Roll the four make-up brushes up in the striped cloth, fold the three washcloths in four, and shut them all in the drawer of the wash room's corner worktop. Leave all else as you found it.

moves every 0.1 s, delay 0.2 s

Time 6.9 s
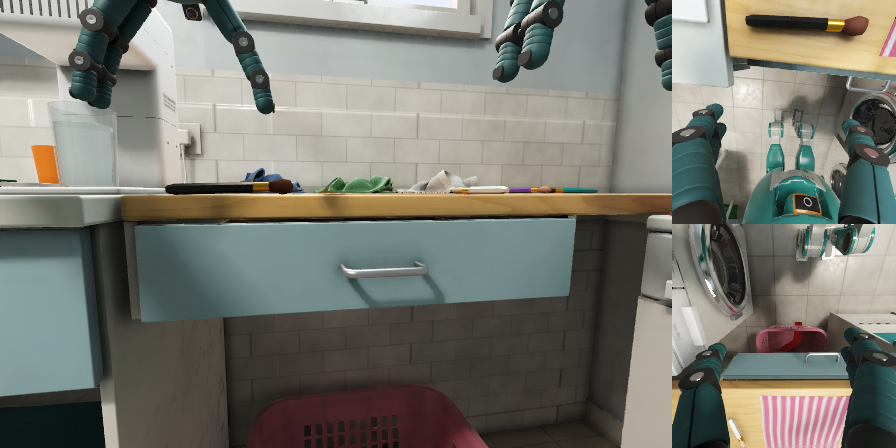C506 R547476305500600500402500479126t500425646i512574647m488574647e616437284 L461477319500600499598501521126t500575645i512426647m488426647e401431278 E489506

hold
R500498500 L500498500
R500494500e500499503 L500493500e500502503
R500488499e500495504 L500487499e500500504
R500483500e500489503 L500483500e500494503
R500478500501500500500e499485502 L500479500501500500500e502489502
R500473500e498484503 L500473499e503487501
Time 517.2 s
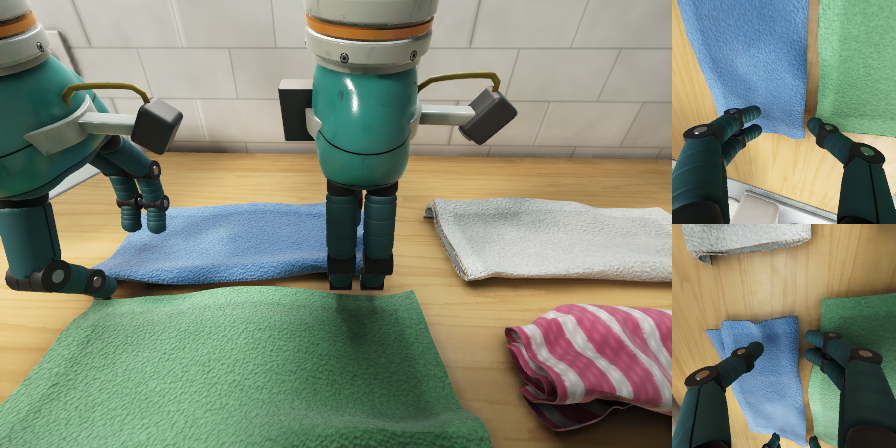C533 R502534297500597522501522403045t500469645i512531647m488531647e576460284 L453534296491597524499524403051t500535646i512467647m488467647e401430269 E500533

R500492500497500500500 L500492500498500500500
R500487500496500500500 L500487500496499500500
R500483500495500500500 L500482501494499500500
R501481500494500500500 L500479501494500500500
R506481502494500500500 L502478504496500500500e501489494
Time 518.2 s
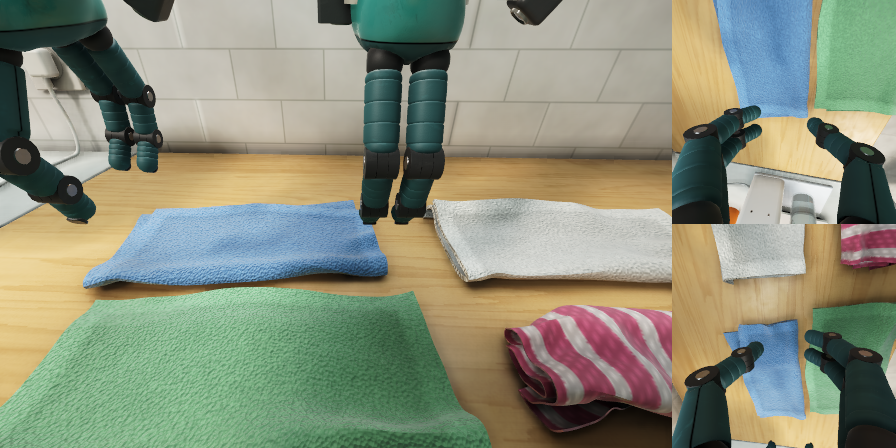C533 R509519298500600510501510400045t500469645i512531647m488531647e582453282 L455517299491599512499512401051t500535646i512467647m488467647e401422264 E500533

R527486508 L503490507
R527487507 L502495503
R523488506 L501498502
R518490505501500499500
R512494504
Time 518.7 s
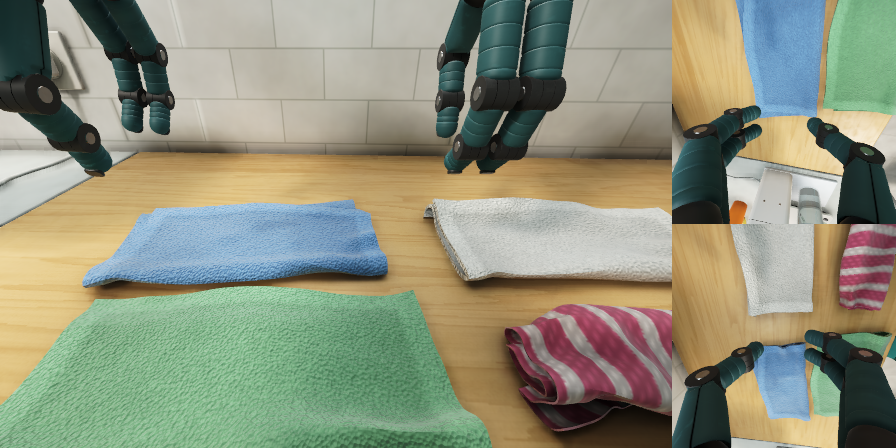C533 R524511303500600510501510400045t500469645i512531647m488531647e595448276 L457511304492599514499514401051t500535646i512467647m488467647e403420264 E500533

R506497502
R502499501
hold
hold
R500500500
B499500500
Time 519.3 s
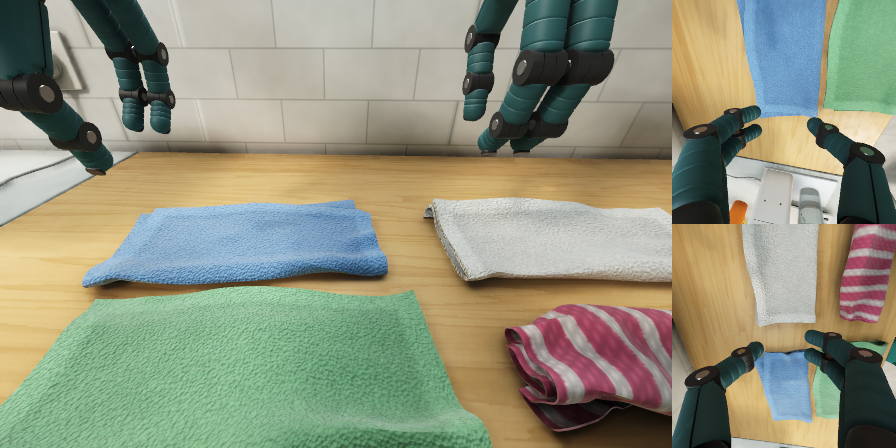C533 R528509304500599510501510401045t500469645i512531647m488531647e599447273 L457511304491599514499514401051t500535646i512467647m488467647e403420264 E500533

B491500500
B476500500
B461500500
B452500500
B448500501
B452500501
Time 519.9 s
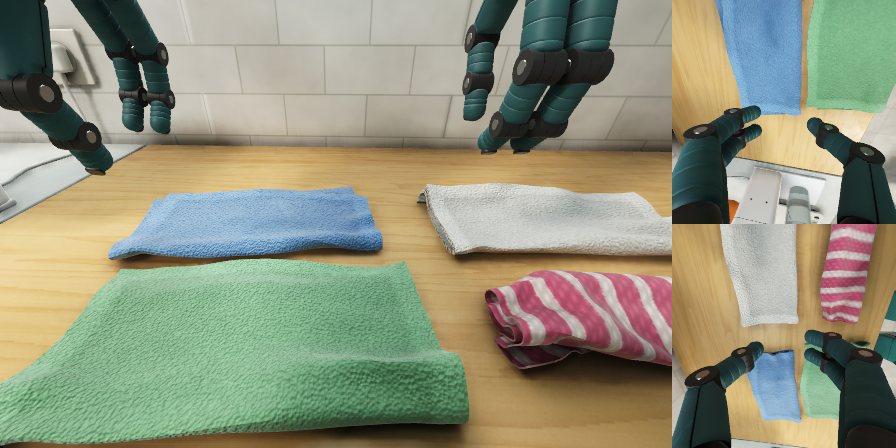C533 R529514304500599510500510401045t500469645i512531647m488531647e599451275 L457516304491599514499513401051t500535646i512467647m488467647e403425267 E500533

B463500500
B479500500
hold
hold
hold
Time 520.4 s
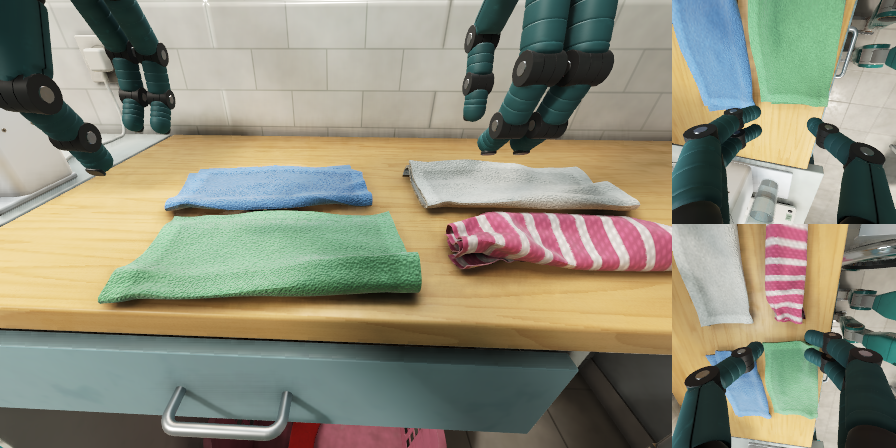C532 R528512307500599511501511401045t500469645i512531647m488531647e599450278 L456514306491599514500514401051t500535646i512467647m488467647e403423268 E500533

hold
hold
hold
hold
hold
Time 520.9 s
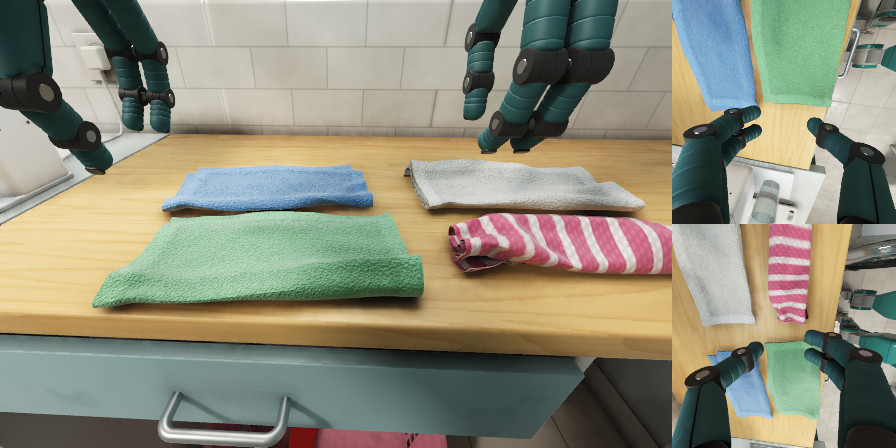C533 R527513307500599511500511401045t500469645i512531647m488531647e598451276 L456515307492599514499514401051t500535646i512467647m488467647e402424267 E500533

hold
hold
R501500500500501500500 L501500500500499500500t500498500i500502500m500501500
R502501501500502500500 L501502500500497500500t500494499i500505499m500505499
R504501503500504500500 L503503500500493499500t500497499i500503499m500502499
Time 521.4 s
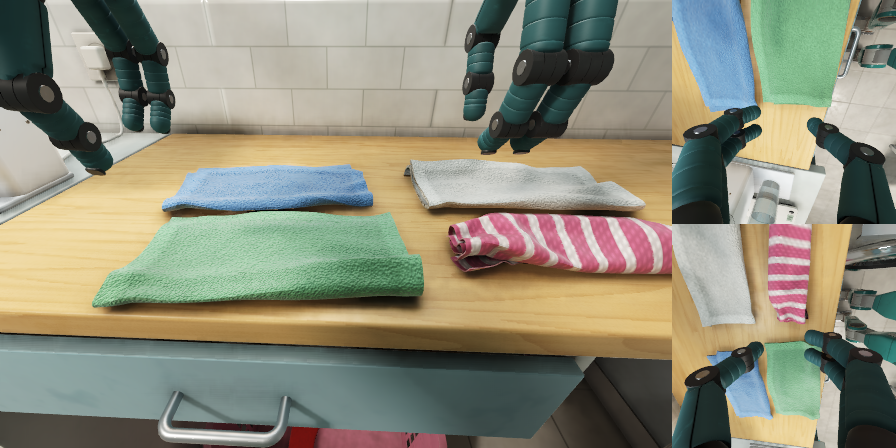C533 R527513307500599511500511401045t500469645i512531647m488531647e598451276 L456515307491599514499514401051t500535646i512467647m488467647e402424267 E500533

R506500505500507501500 L505504499500490499500t500501500i500500499m500500501
R509500506499510501500 L508504499500486498500t500502501i500498501m500498501
R511501508499512501500 L509505499499484498500i500499501
R512501509500513501500 L509506499499483498500
R512501509500514501500 L509507500500482498500
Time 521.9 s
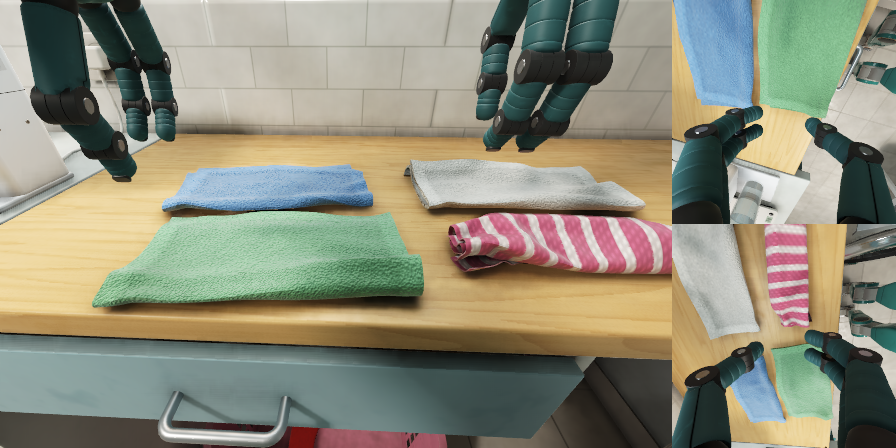C533 R530513309501600510487510401045t500469645i512531647m488531647e599451275 L459517306491599512518514403047t500533646i512469647m488468647e404425269 E500533

R512501509500515501500 L509506500500482498500
R512501509499514501500 L508506499499483498500e511499505
R513501509499514501500 L509506499499483498500
R513501509500514501500 L509506499500482498500
R512500509500514501500 L509506499500482498500
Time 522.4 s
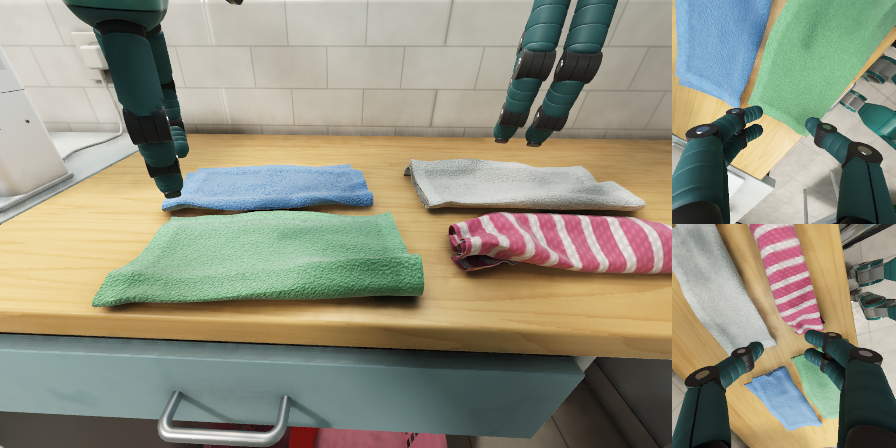C533 R537514314501600508461508408045t500469645i512531647m488531647e602452273 L463521306491599508549511414047t500533646i512469647m488468647e410425272 E500533

R512501509500514501500 L509506499500483498500
R513501509500514501500e504498496 L509506499500483498500
R513501509500514502500e503497496 L508506499499482498500
R512500509499514502500 L508506499499482498500
R512502508499514501500 L509507499500483498500
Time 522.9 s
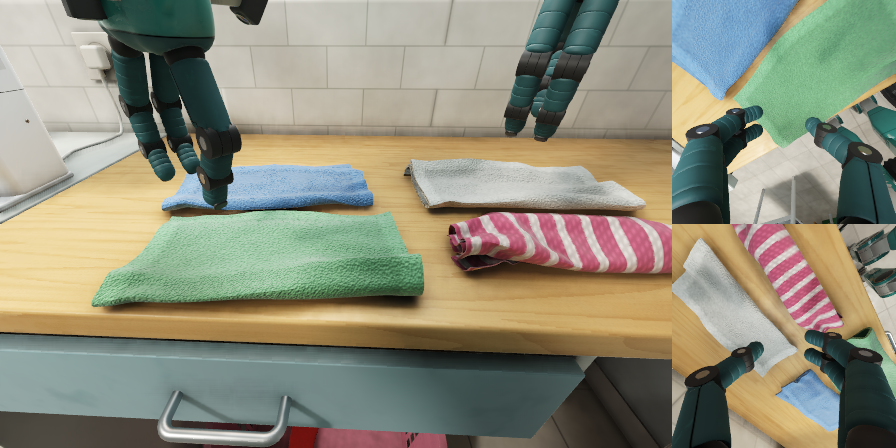C533 R544514319501600508438507422045t500469645i512531647m488531647e604452271 L468524305492600505576509435047t500533646i512469647m488468647e415426275 E500533

R512501509500514501500 L509507500500483498500
R513500509500515501500 L509506499500482498500
R513501509499514501500 L509506499500482498500
R512501509499514501500 L509506499500483498500
R512501509500514501500 L508506499499483498500e510500503
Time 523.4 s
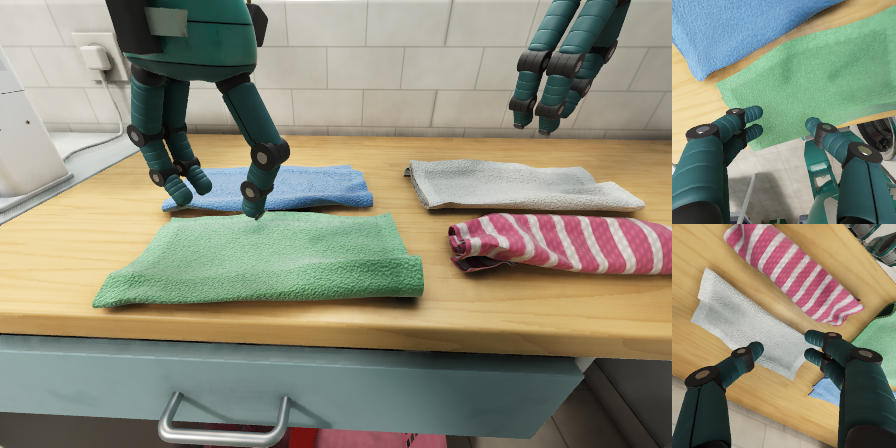C533 R551515324500600506419504442045t500469645i512531647m488531647e606452270 L473528305495600502593506465047t500533646i512469647m488468647e419428277 E500533

R511501508500513501500 L508505499499483498500
R510501506500510501500 L508505499500485498500
R507499505500508500500 L506504500500488499500
R504500503500505500500 L504503500500492499500
R502501502500503500500 L502502500500496499500
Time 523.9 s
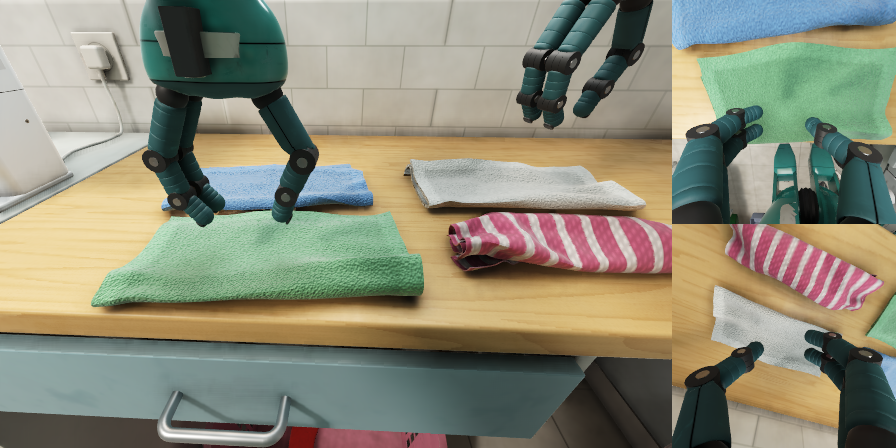C533 R557515328500600506407502462045t500469645i512531647m488531647e607453270 L478530304498600500600502494047t500533646i512469647m488468647e424428278 E500533

hold
hold
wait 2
L500502500
L501505500
L502509500
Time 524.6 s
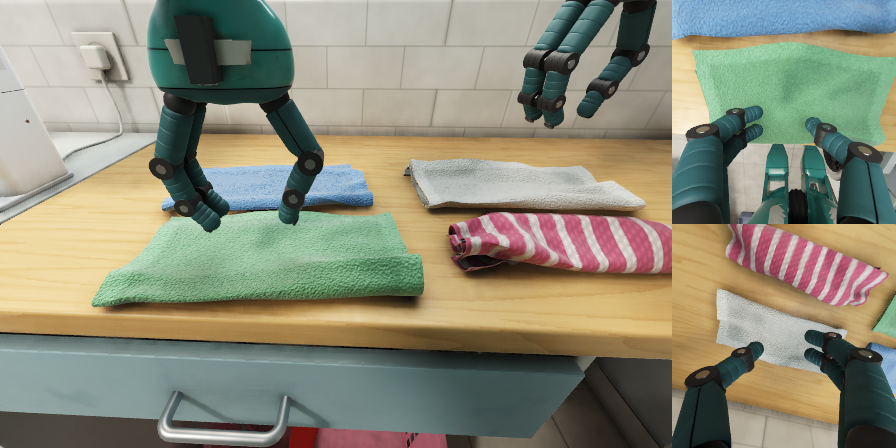C533 R558515329500600506406502466045t500469645i512531647m488531647e607453270 L479531304498600500600502500047t500533646i512469647m488468647e425428279 E500533

L503511500
L503512500
L502512500
L501510500
L501508500
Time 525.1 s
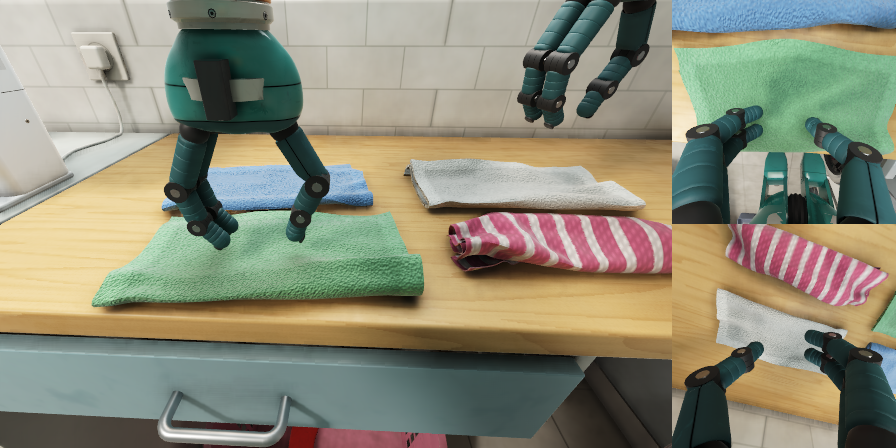C533 R557515329500600506406502466045t500469645i512531647m488531647e607453270 L480537304498600500600502500047t500533646i512469647m488468647e427431280 E500533

L500507500
L500506500
L500504500
hold
L500502500
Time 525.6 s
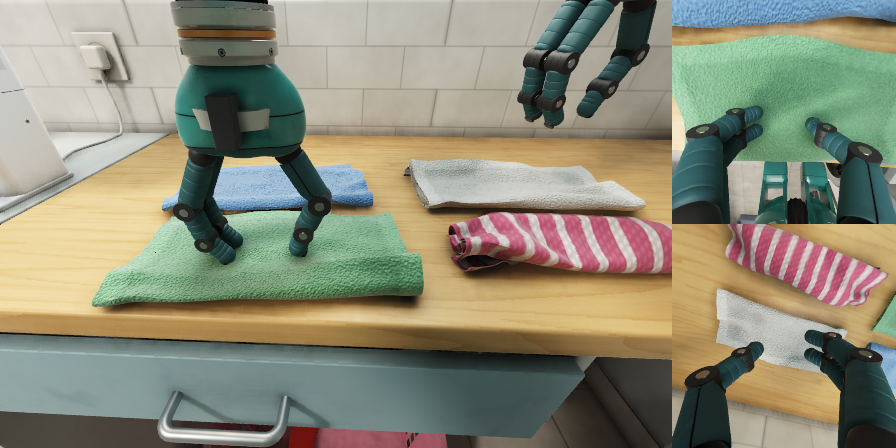C533 R557515329500600506406502466045t500469645i512531647m488531647e607453270 L480540304498600500600502500047t500533646i512469647m488468647e428434282 E500533

Lt500500499i500499499
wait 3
Lt500496501i500503501m500505500
L500502500i500504501
Lm500505500
Lt500494500i500505500m500505500
Lt500494500i500505500m500505500
Lt500494500i500505500m500505500
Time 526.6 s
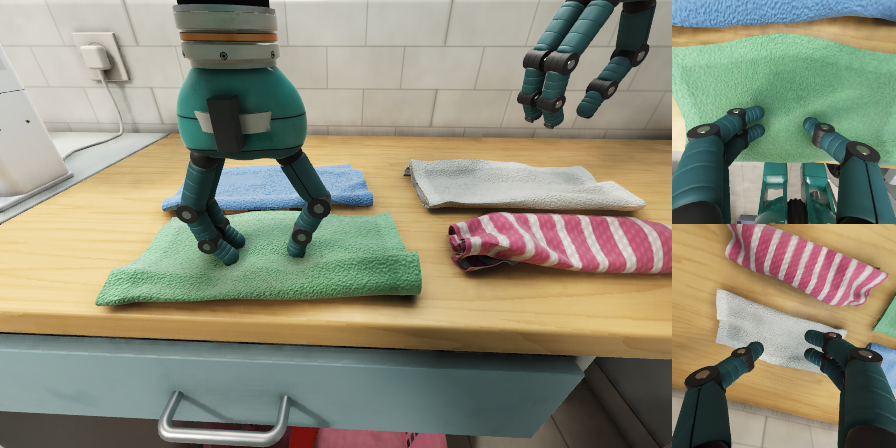C533 R557515329500600506406502466045t500469645i512531647m488531647e607453270 L480541304498600500600502500042t500530646i512471647m488471647e428434282 E500533

Lt500494500i500505500m500505500
Lt500494500i500505500m500505500
Lt500494500i500505500m500505500
Lt500494500i500505500m500505500
Lt500494500i500505500m500505500
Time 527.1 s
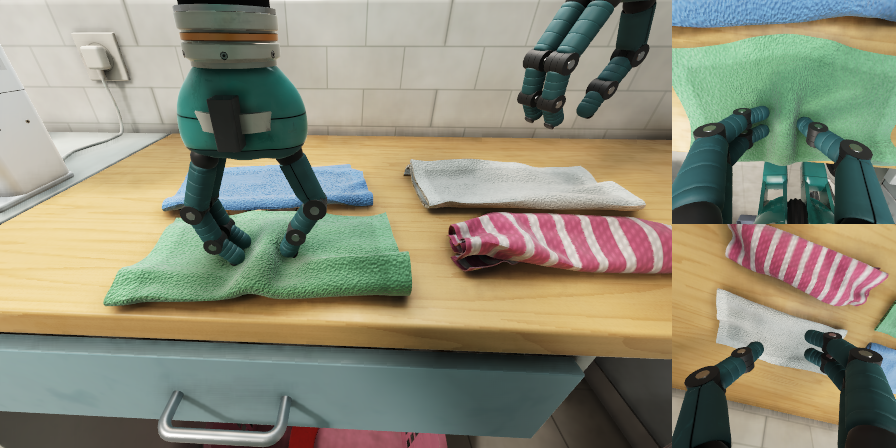C533 R557515329500600506406502466045t500469645i512531647m488531647e607453270 L480541304498600500600502500029t500522646i512476647m488476647e428434282 E500533

Lt500494500i500505500m500505500
Lt500493499i500506500m500505500
Lt500493499i500506500m500506500
Lt500494500i500506500m500506500
Lt500494500i500506500m500506500
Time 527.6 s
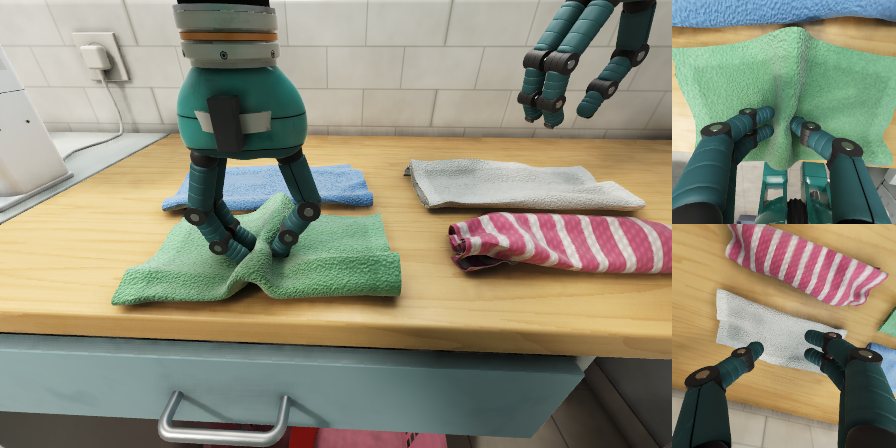C533 R557515329500600506406502466045t500469645i512531647m488531647e607453270 L480541304498600500600502500016t500515646i512482647m488482647e428434282 E500533

Lt500499499i500507499m500507499
Li500508499m500508499
Lt500496499i500504499m500503499
Lt500490497i500506497m500506497
Lt500485495i500510496m500509496
Lt500484493i500512495m500512496
Lm500512496
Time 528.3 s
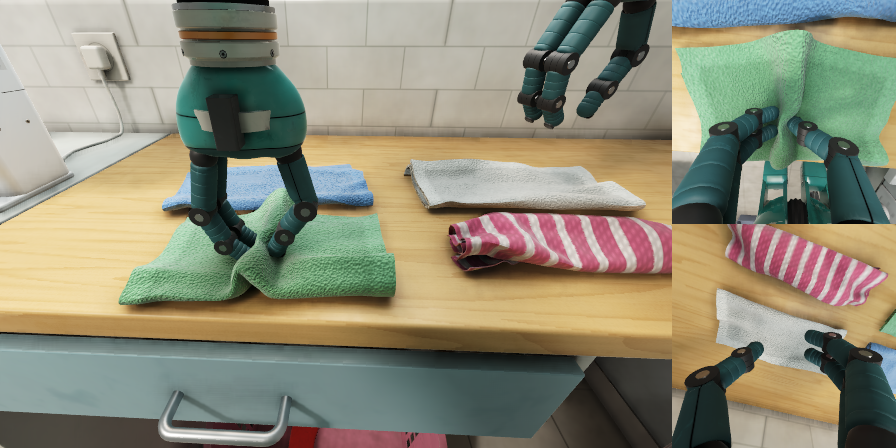C533 R558515329500600506406502466045t500469645i512531647m488531647e607453270 L480540304498600500600502500009t500512646i512487648m488486647e428434282 E500533

hold
hold
hold
L499503499
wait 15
L500502499
L500500500
L499496500
L499492500
L499488500
L500485500
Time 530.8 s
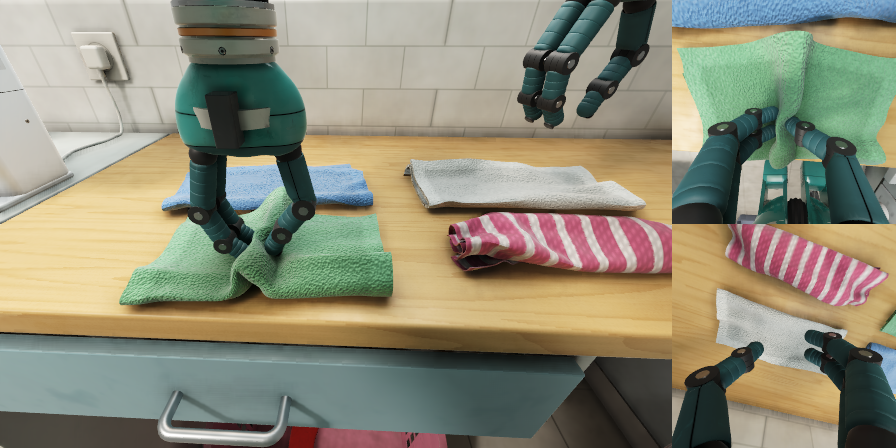C533 R558515329500600505406502466045t500469645i512531647m488531647e607453270 L480540304498600500600502500006t500509646i512487647m488486647e428433282 E500533

L500484501500500499500
L499484501
L499484501e496490494
L499483501e497490494
L498483501500501500500e494492494
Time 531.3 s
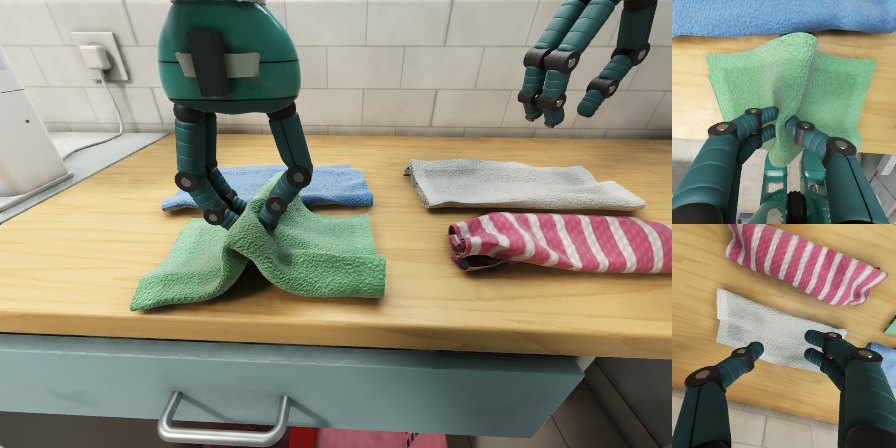C533 R558515329500600506406502466045t500469645i512531647m488531647e607453270 L480532305499600501600501500006t500509646i512487647m488486647e425429279 E500533

R500501500 L497485502500503499500e493493495
L495484503500505500500e492493495
L493483504500506501500e491494495
L492482505501507501500
L492483505501508501500
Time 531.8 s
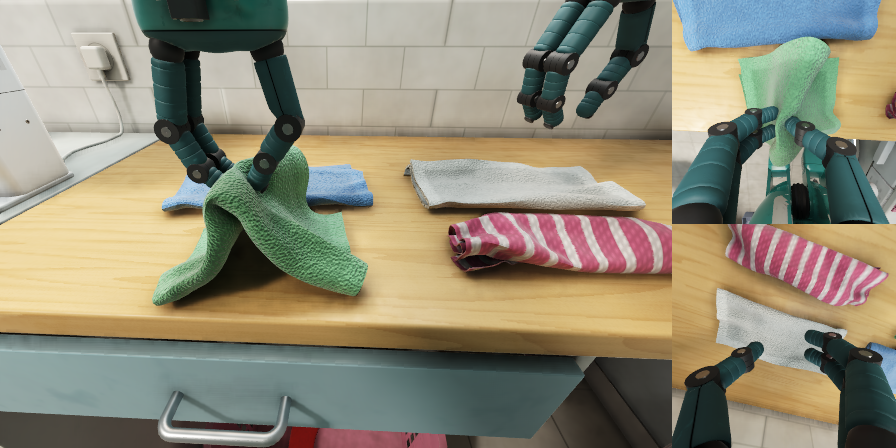C533 R557515329500600505406502466045t500469645i512531647m488531647e607454270 L478523306500600501600500495006t500509646i512487647m488487647e422425276 E500533

L492484505501509501500
L491484505501509501500
L489486506501510501500
L487490506501512501500
L485494507501514501500
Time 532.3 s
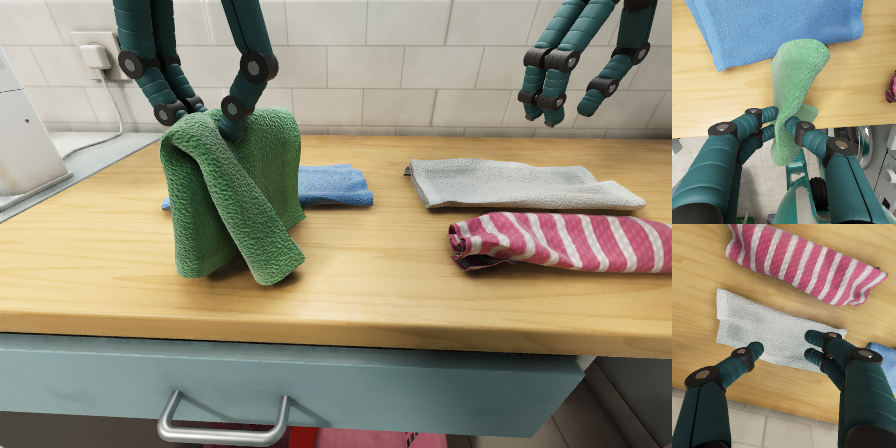C533 R557515329500600506406502466045t500469645i512531647m488531647e607453270 L474514308498600502598502482006t500509646i512487647m488487647e417422273 E500533

L482497508501516502500
L481499510502517502500
L480499510501517502500e489501495
L480499509501517503500e489502495
L480499509502517502500e487504495
